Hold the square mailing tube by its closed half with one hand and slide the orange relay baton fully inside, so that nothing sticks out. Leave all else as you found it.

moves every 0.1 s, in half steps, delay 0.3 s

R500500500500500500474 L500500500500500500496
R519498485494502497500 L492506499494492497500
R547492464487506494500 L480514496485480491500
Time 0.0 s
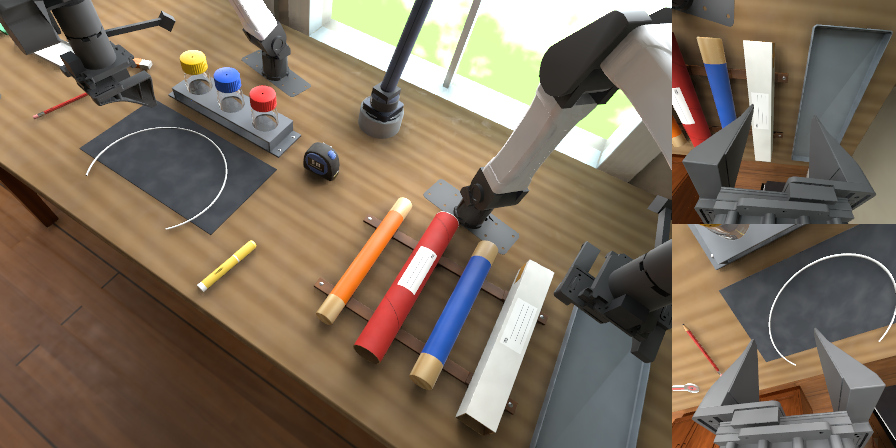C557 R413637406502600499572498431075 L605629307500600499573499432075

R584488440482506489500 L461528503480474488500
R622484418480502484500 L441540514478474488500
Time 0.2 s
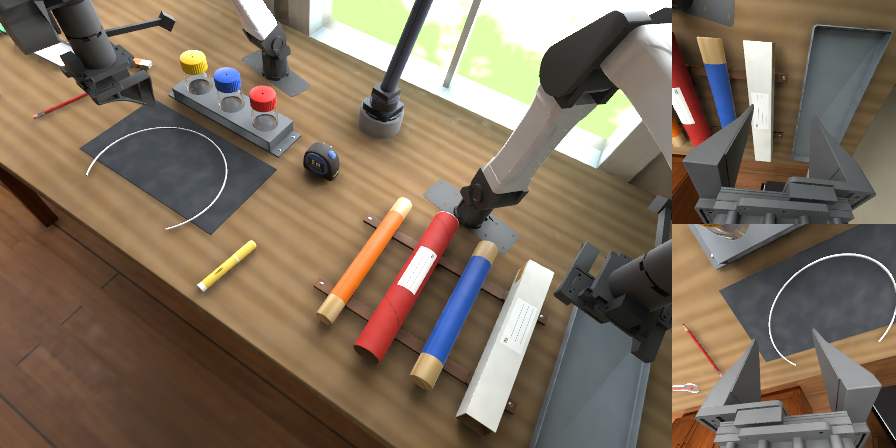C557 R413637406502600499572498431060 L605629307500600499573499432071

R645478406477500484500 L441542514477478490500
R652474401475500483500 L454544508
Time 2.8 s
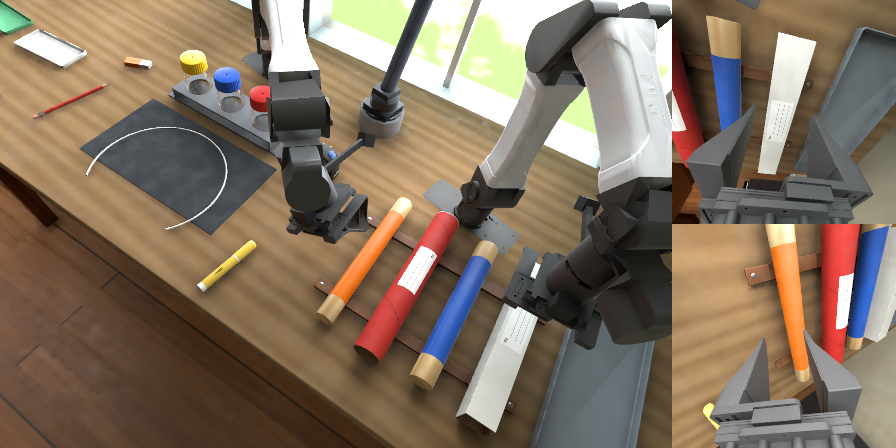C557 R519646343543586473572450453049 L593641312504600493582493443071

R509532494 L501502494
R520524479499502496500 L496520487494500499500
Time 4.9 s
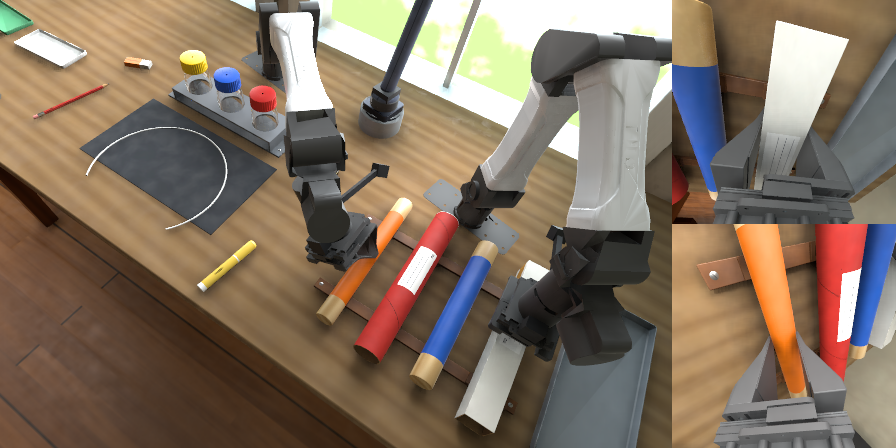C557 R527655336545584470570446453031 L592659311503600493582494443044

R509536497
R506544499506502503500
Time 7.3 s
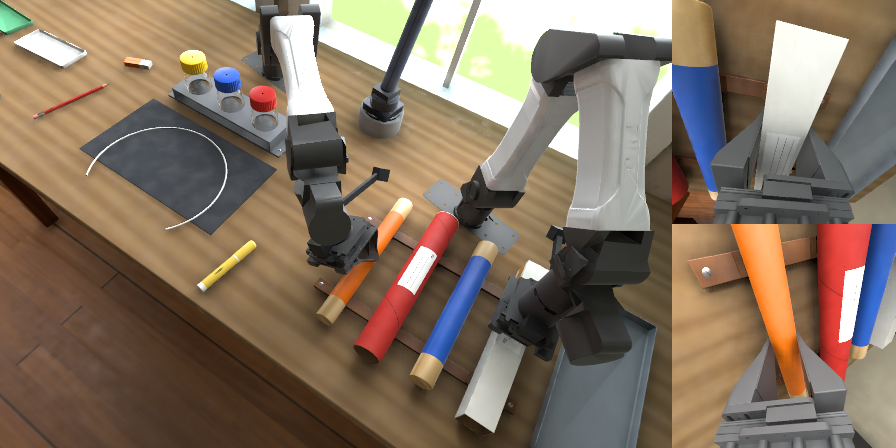C557 R527656335544584469570446453031 L592659311503600493582494443044

R396368524496536501500 L442416506497534506500
R391392521495546505500 L431450522503542505500
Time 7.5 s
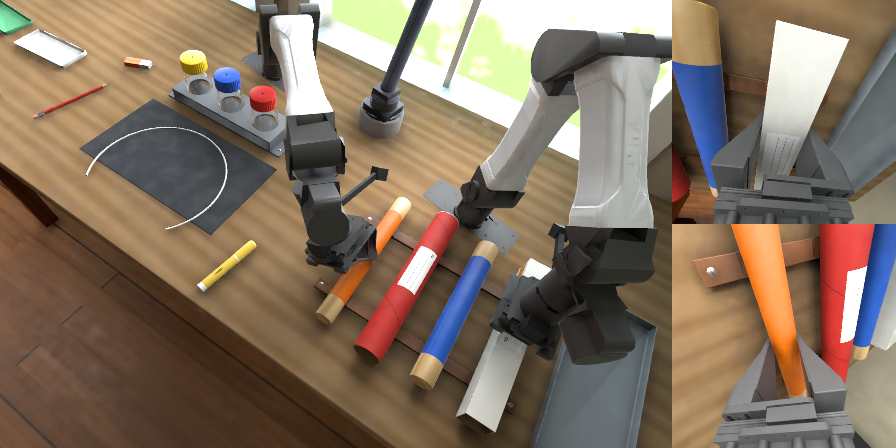C557 R525656335545584470570446453031 L592656312503600495582495443044

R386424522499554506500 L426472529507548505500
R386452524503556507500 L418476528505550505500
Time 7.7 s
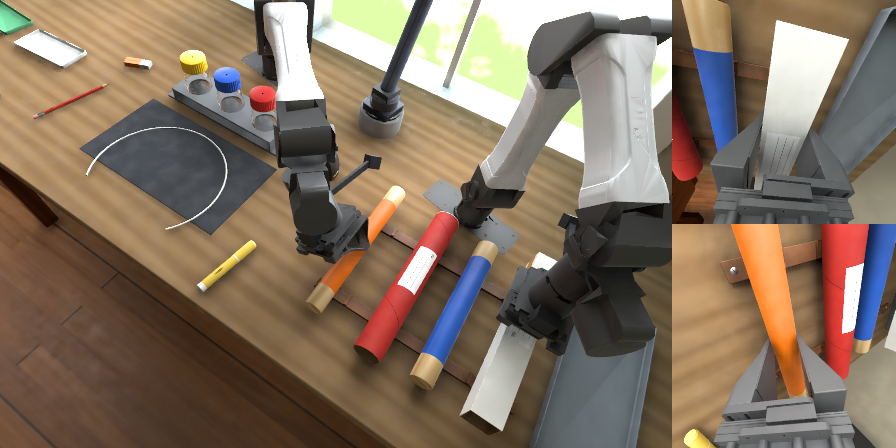C557 R520650338543585471569448450031 L589646309503599489580492440044

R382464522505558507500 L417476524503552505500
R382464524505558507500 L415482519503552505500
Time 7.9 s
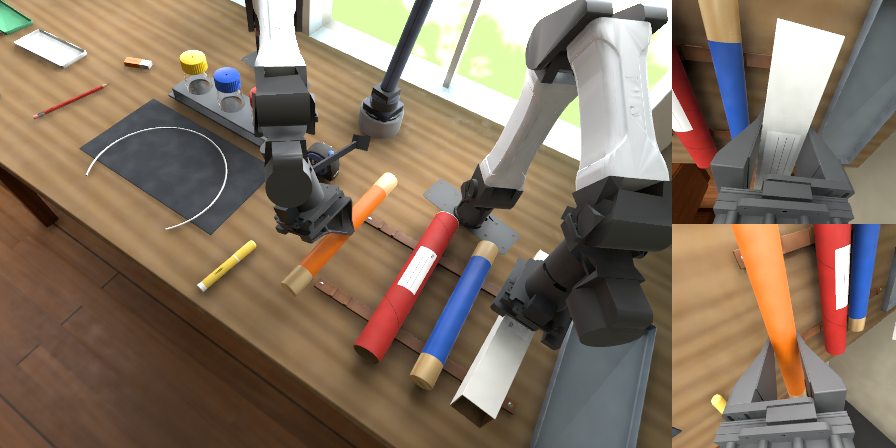C557 R512642340540585466564448444031 L585642309501599489574491434044

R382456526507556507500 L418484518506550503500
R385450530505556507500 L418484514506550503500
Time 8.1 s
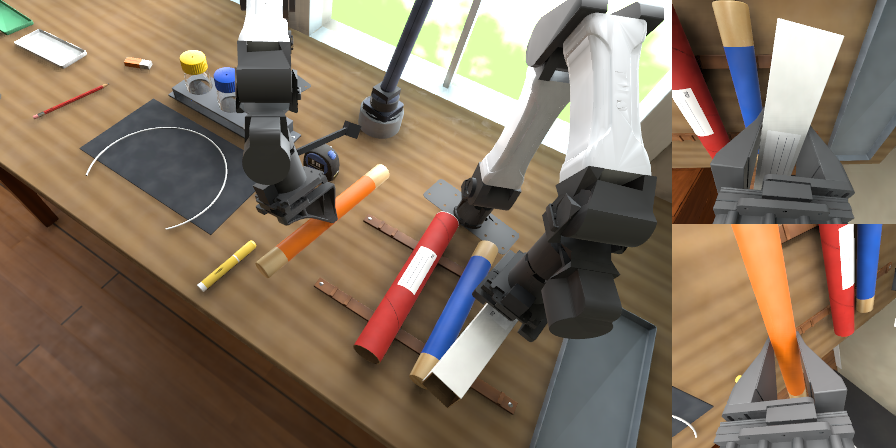C557 R504639343535587465558451435031 L579642311500600491566493425044

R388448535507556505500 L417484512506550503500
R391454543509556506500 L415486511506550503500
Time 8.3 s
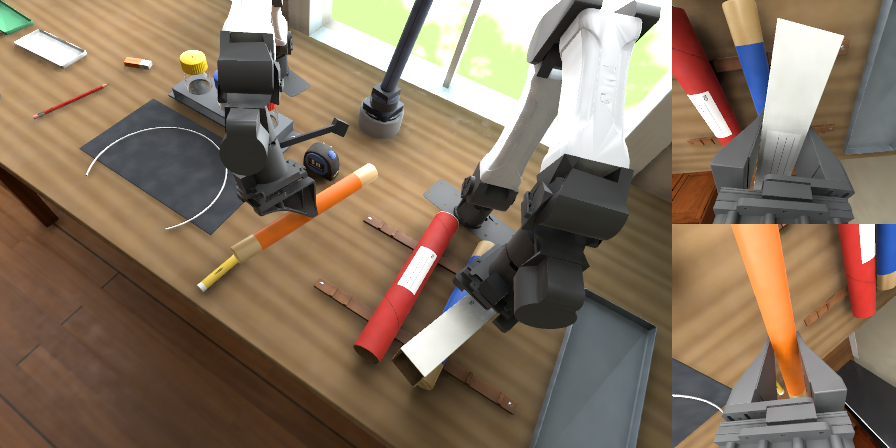C557 R498640346530589466553455428031 L575641312499600491558494419044

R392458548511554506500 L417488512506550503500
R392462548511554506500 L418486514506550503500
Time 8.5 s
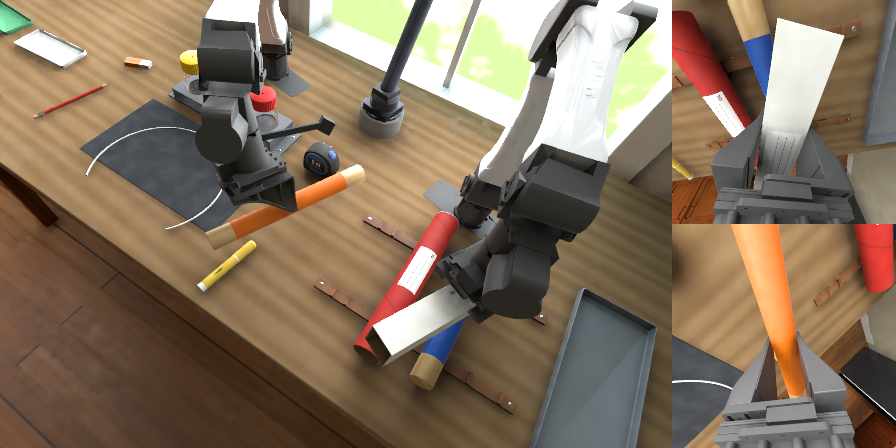C557 R487639347523591464542458420031 L567641314498600492545494411044

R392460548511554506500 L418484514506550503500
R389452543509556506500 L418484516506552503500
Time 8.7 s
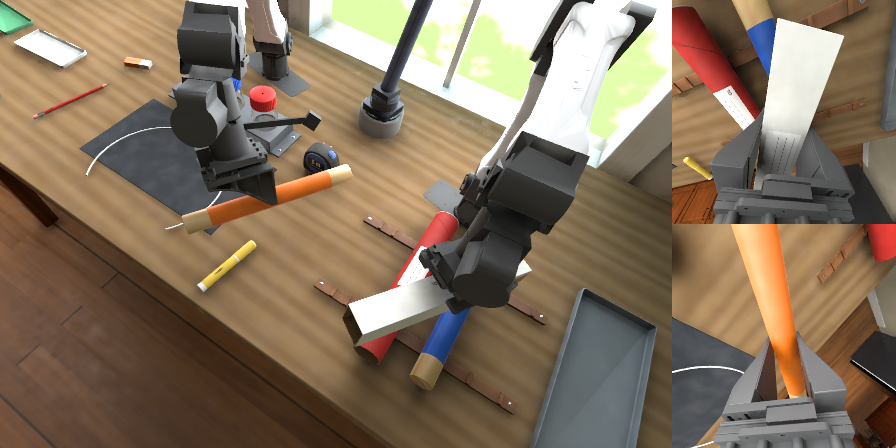C557 R479637349517592463532460414031 L561640314496600493534494406044

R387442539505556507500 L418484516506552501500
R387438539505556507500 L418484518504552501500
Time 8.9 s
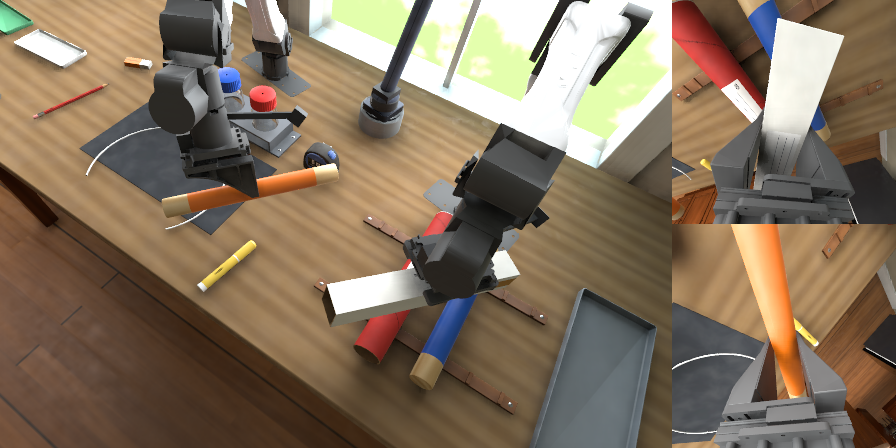C557 R472635352512593464522463410031 L555639315495600493523495403044

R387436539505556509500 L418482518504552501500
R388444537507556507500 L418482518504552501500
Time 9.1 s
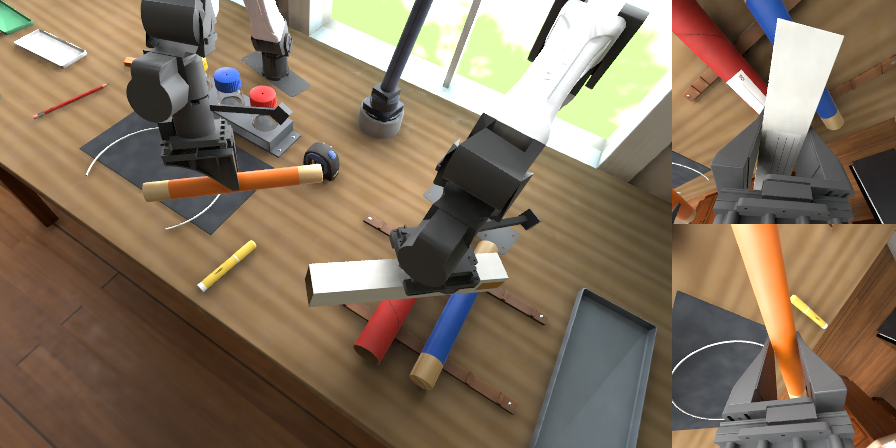C557 R464634354506594466512465407031 L549638316494600494511495401044

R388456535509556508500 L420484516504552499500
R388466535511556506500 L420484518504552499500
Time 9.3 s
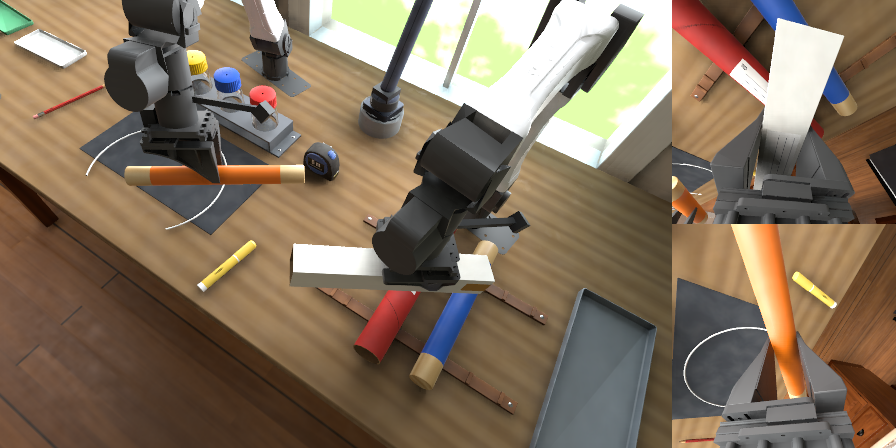C557 R458634356503595468503468405031 L544638316493600495502495400044

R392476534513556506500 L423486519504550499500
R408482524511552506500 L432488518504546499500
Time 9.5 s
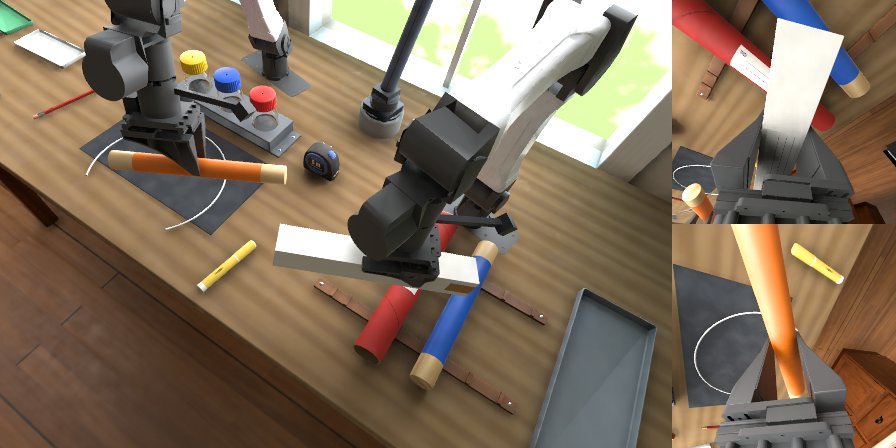C557 R448632359497596471489471405031 L537636318492600495487494401044

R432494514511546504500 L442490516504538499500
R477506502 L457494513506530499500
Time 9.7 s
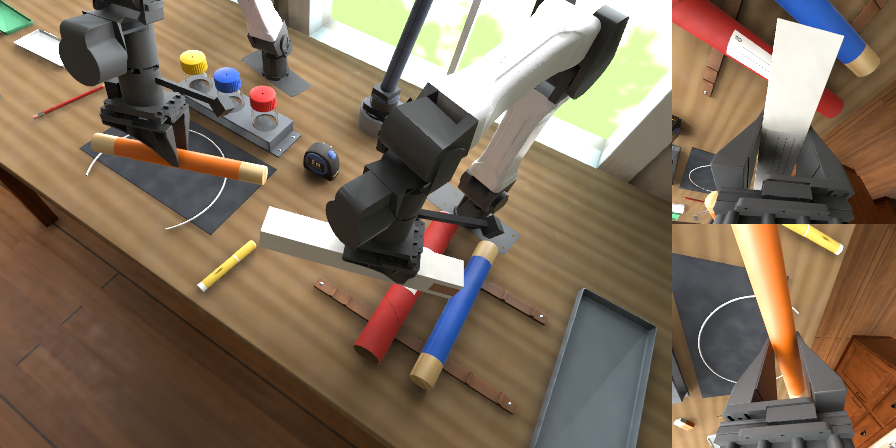C557 R440629361492596474478472407031 L531635318491600496475494403044

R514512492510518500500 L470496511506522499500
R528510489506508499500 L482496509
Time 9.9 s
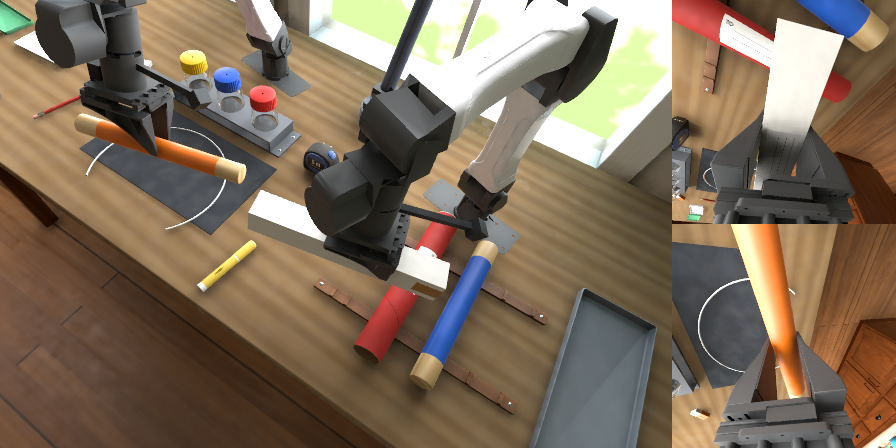C557 R432626363487596476467472410031 L525634319490599496465493407044

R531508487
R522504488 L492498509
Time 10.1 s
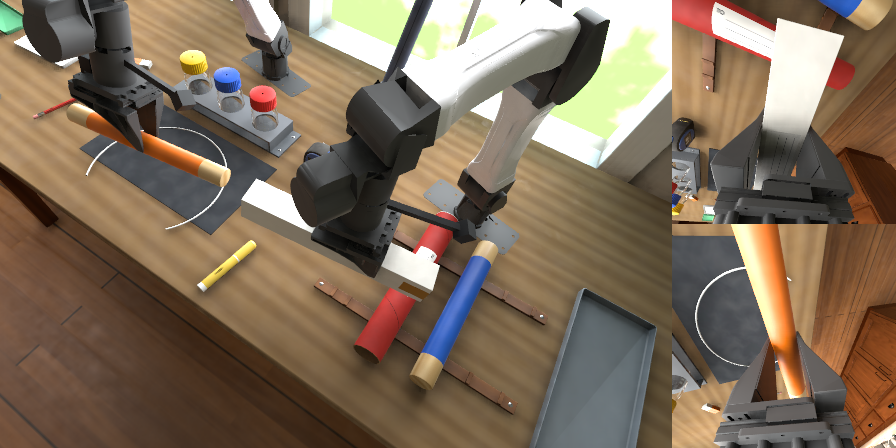C557 R429626363484596479459474412031 L521634320490599497458493410044

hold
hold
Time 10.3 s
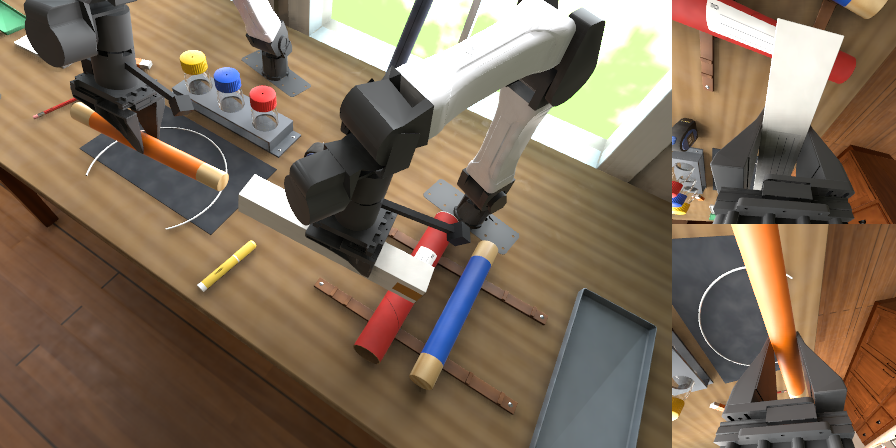C557 R430627363484597481457476413031 L520633320490599497455493411044

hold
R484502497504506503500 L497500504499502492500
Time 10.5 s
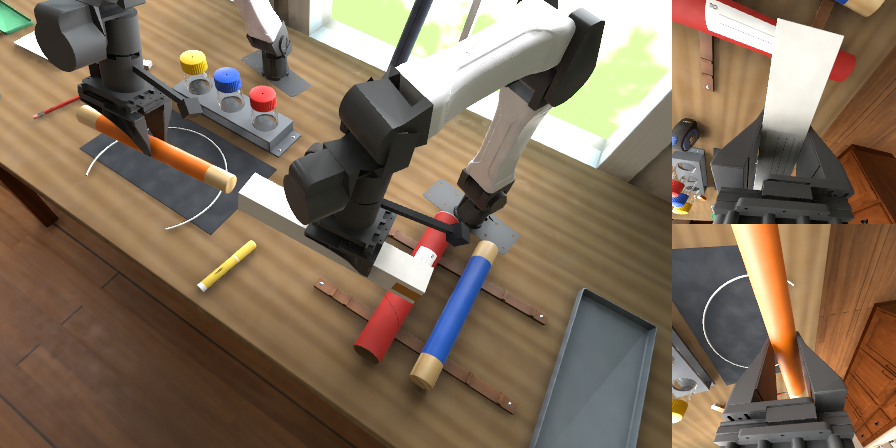C557 R433627362484597481458476413031 L520633320490599497454493411044

R472500495504510503500 L500500500497500485500
R479500490502508502500 L496500497495500483500
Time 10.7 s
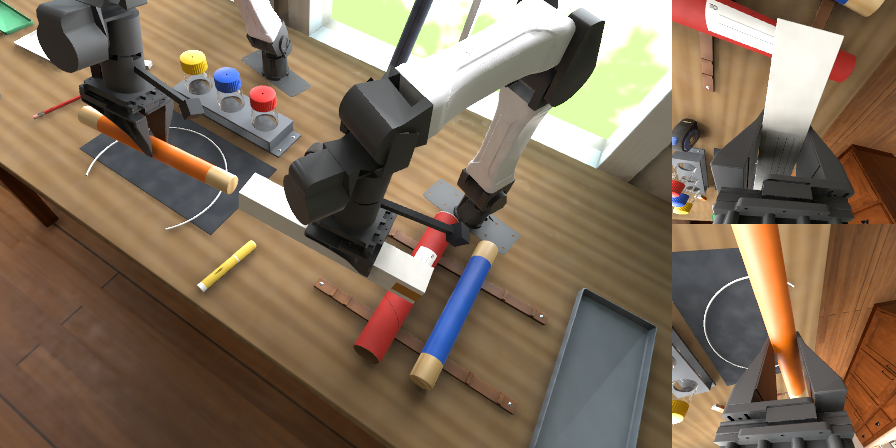C557 R433627362484597481457476413031 L520633320490599497454493412044

R497500485502504502500 L495502495493500481500
R504502491 L495502493
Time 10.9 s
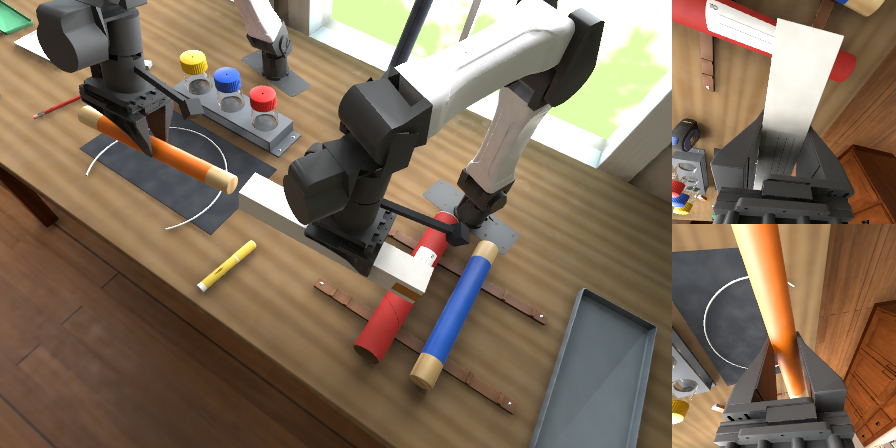C557 R433627362484597481457476413031 L519633320490599497454493412044

R506502491 L497500495494500487500
hold
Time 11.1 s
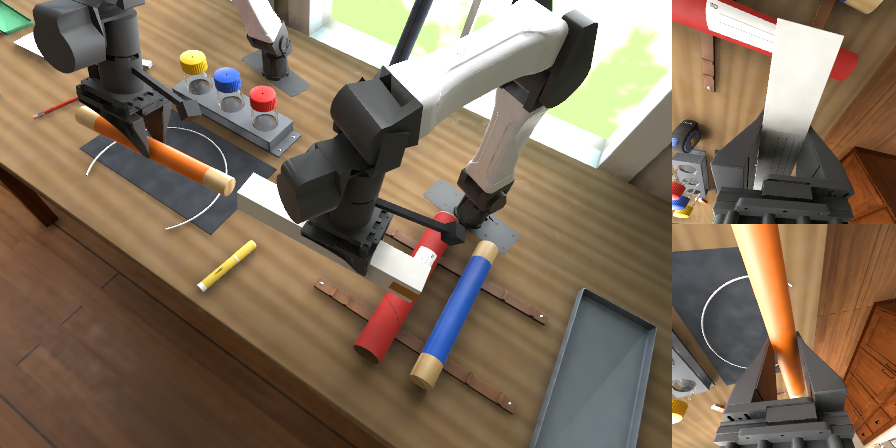C557 R432626361483597481456475414031 L519634320493600497453494412044

hold
hold
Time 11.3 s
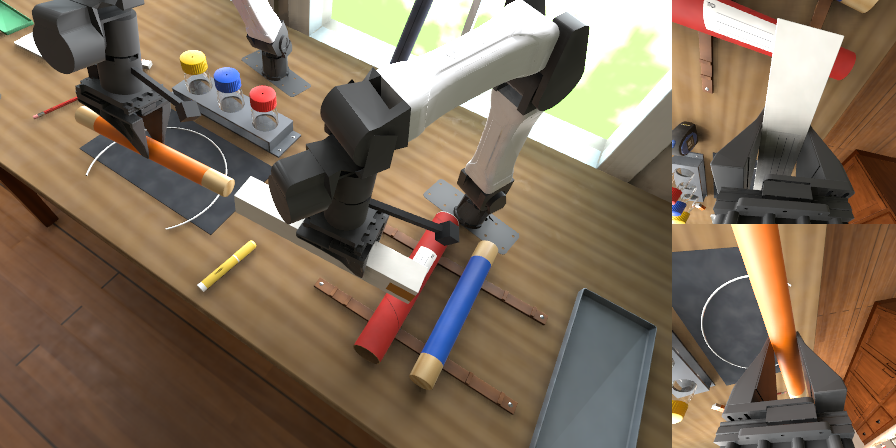C557 R432626361483597481456475414031 L518634320496600496452494412044

hold
R505504493
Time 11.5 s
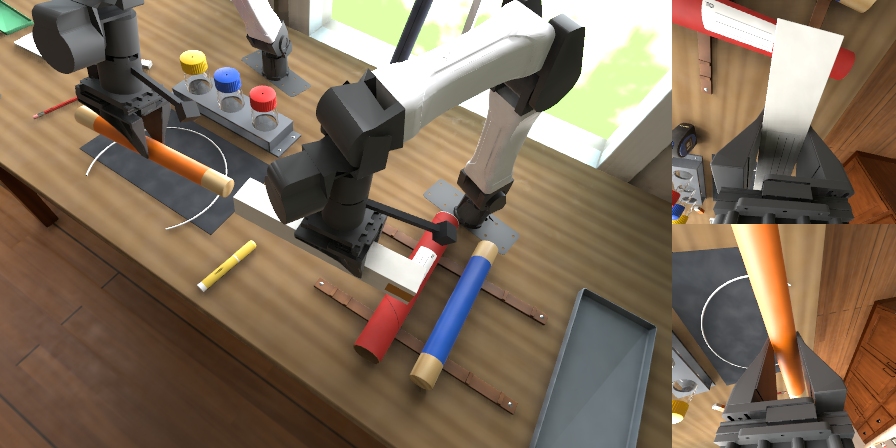C557 R433626361483597481456475414031 L518634320497600495452494412044

R510502492502504502500 L500498498499498494500
R516504489
R522506488504504503500
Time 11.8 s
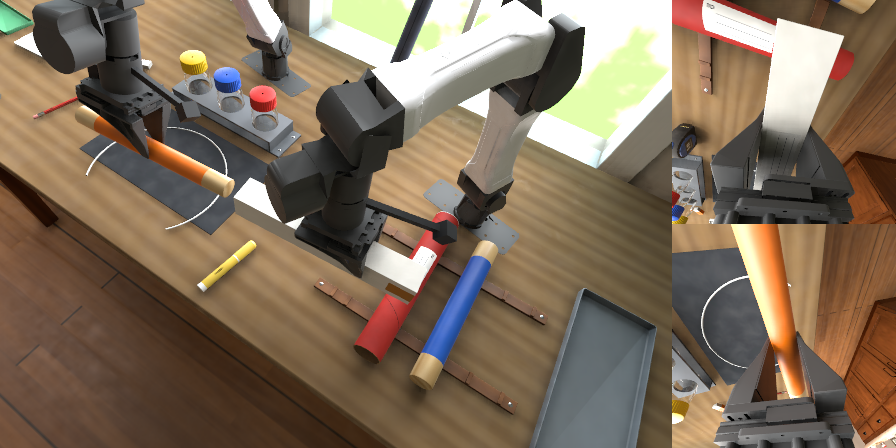C557 R433626361483597481456475414031 L518634319497600495452494412044

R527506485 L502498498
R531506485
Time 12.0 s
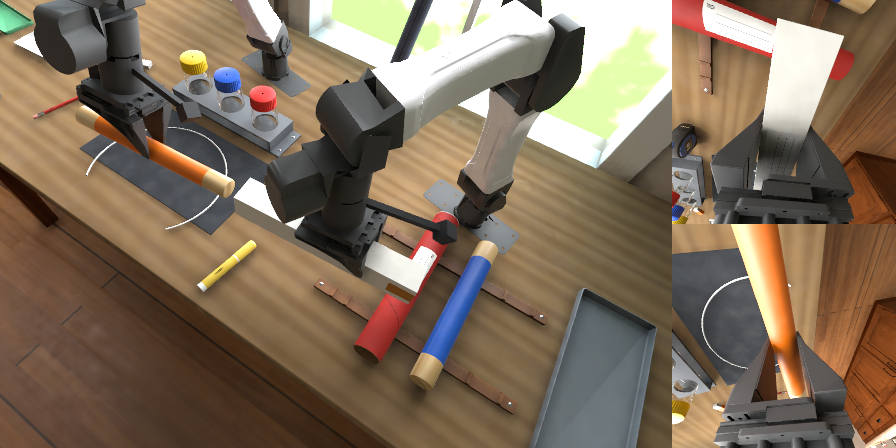C557 R433626361483597481456475414031 L518634319497600495452494412044

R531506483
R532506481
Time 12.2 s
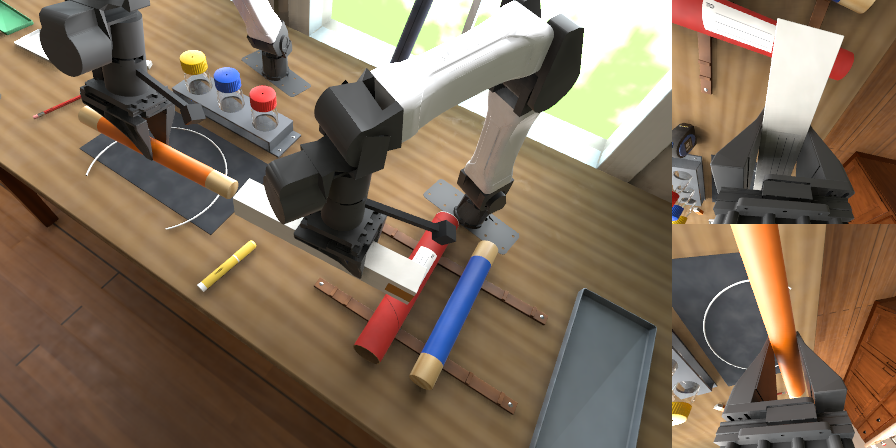C557 R435626360483597481456475414031 L518634319497600495452495412044

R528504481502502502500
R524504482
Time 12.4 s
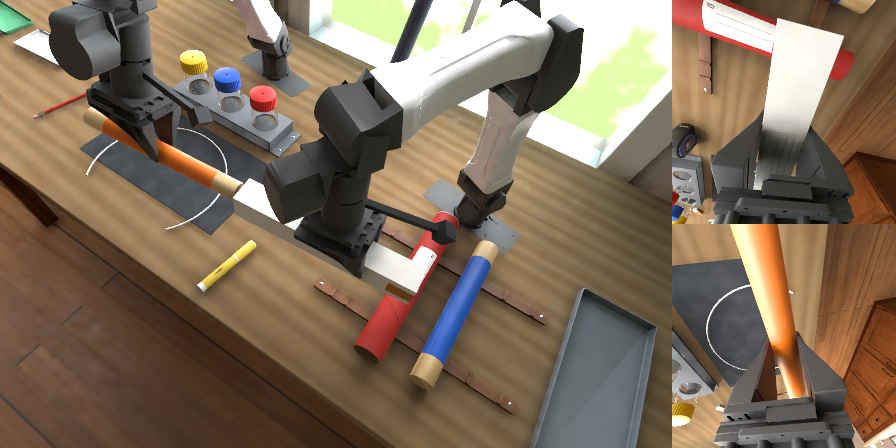C557 R437626359483597481456475414031 L518634319498600495452495412044

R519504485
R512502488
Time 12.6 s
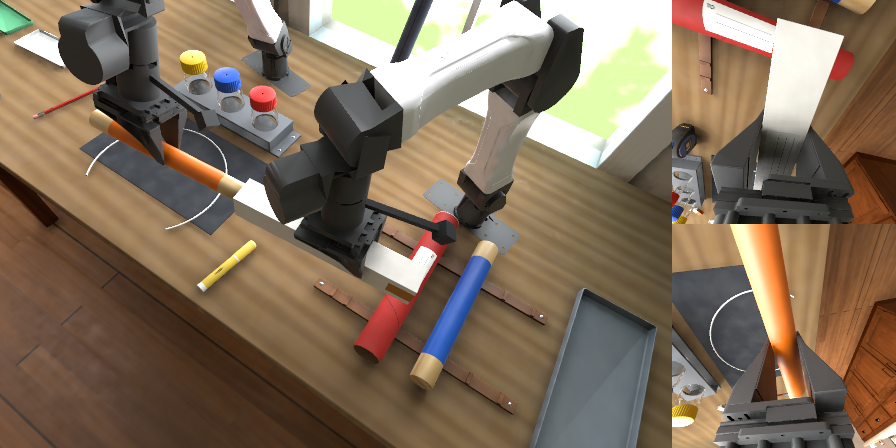C557 R440627358482597482456476414031 L518634319498600495452495412044

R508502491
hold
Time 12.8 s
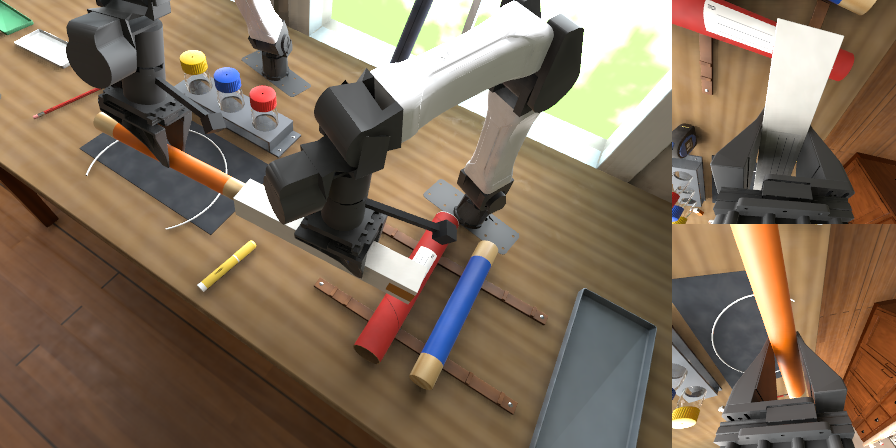C557 R441627357482597482456476413031 L518634319498600495452495412044

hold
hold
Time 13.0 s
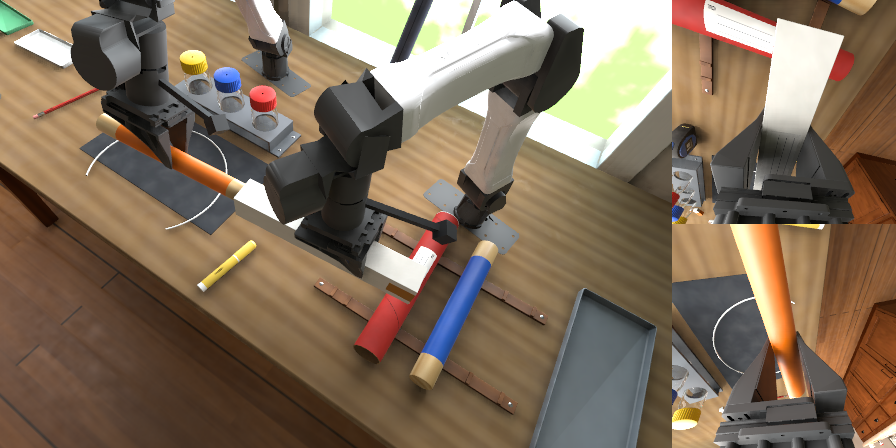C557 R443627357483597482456476413031 L518634319498600495452495412044

R510504490502504500500
R519506485
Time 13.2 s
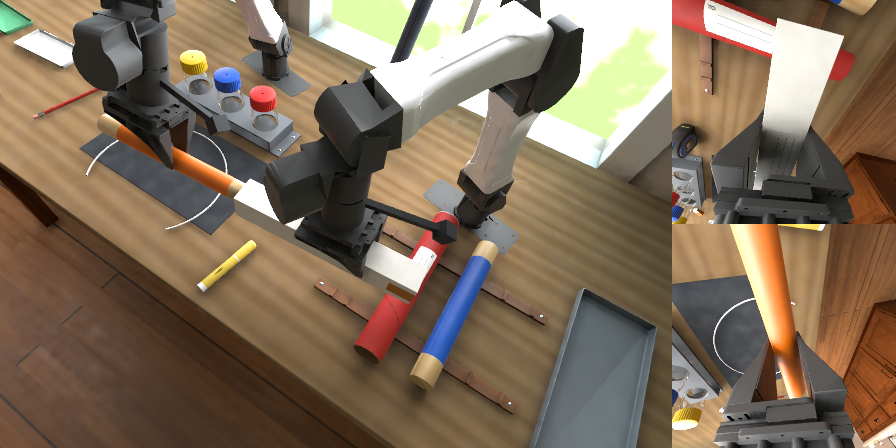C557 R443627357482597482456476414031 L518634319498600495452495412044

R535510476502506500500
R548512468500504498500
R568512461499504494500
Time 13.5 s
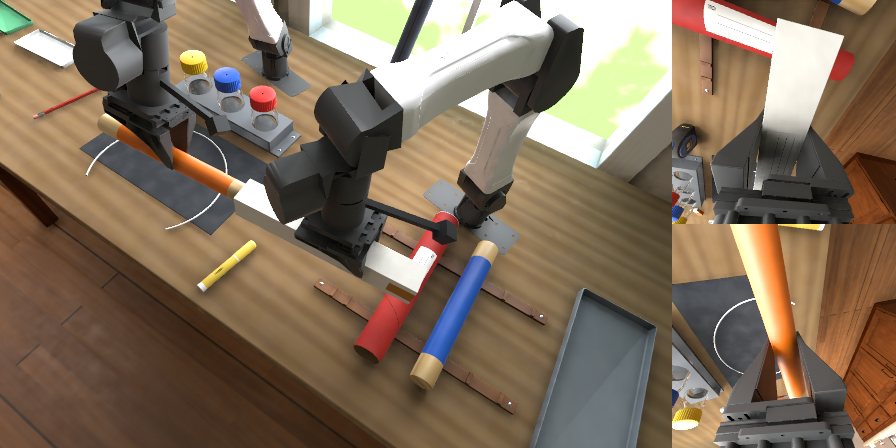C557 R443627356482597482456476414031 L518634319498600495452495412044

R582512460498504489500
R589512459498502487500
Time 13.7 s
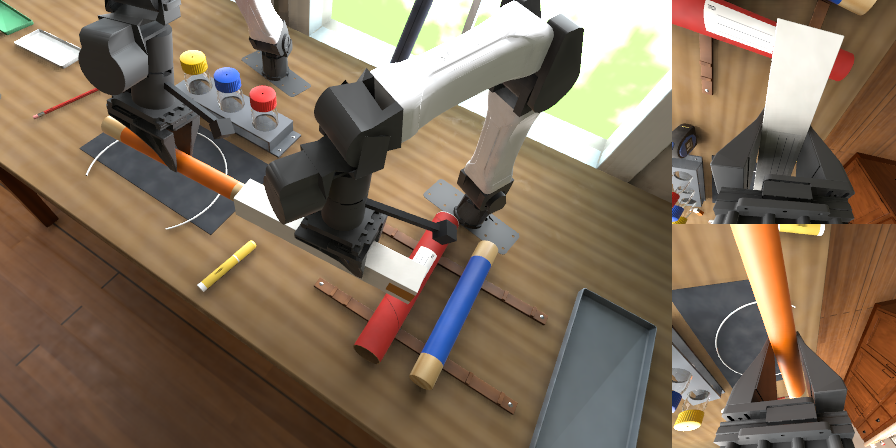C557 R446627355483597482455476414031 L518634319498600495452495412044

R591510459498502487500
R582508462498502487500
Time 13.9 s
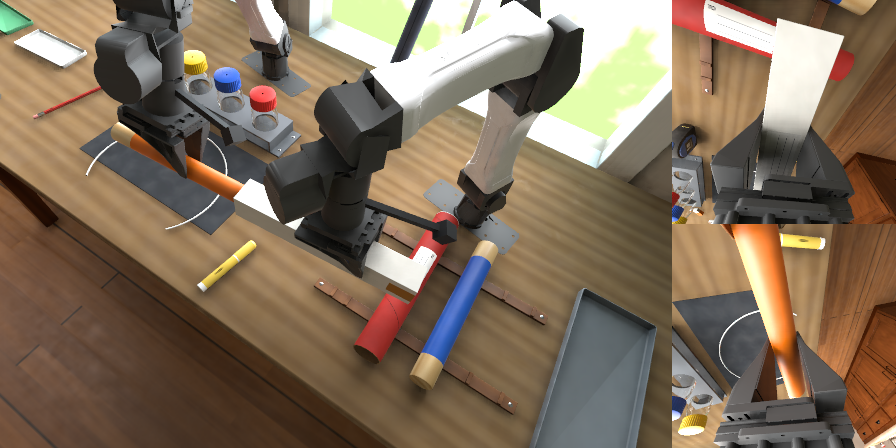C557 R450628353484597481456476414031 L518634319498600495452495412044

R569508468498502489500
R553506477500502490500
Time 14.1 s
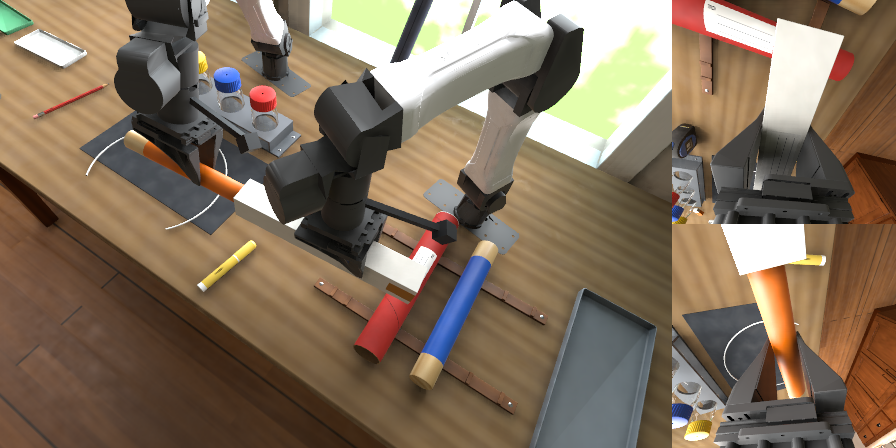C557 R456629350485597481456476414031 L518634319498600495452495412044

R537506484499502492524
R526504488
